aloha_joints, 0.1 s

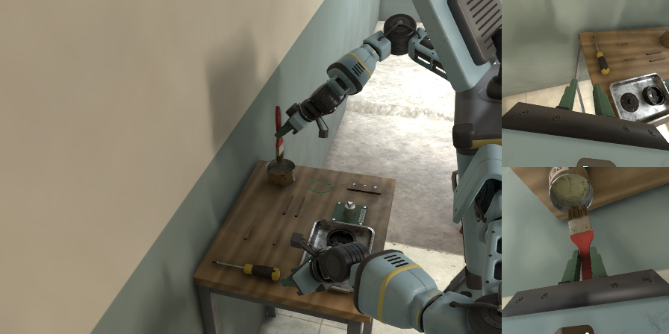R joints 124 32 -126 98 -126 52 -89, 632 -208 197, 71 -6 -71, 10 99 1, 19. L joints 27 94 -28 128 -111 34 22, 438 367 179, 64 -30 -70, -42 -91 0, 30. Torso joints 496. Base. Camera 209 1133 1053, 30 -76 -57, -94 -33 -7
[0.471, 1.634, -0.483, 2.228, -1.941, 0.585, 0.387, 0.28, 2.159, 0.567, -2.207, 1.705, -2.207, 0.903, -1.546, 0.17, 0.496, 0.000, 0.000, 0.000]

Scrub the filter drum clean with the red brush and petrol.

[0.473, 1.635, -0.481, 2.230, -1.942, 0.586, 0.389, 0.28, 2.125, 0.596, -2.180, 1.712, -2.241, 0.914, -1.555, 0.00, 0.495, 0.000, 0.000, 0.000]
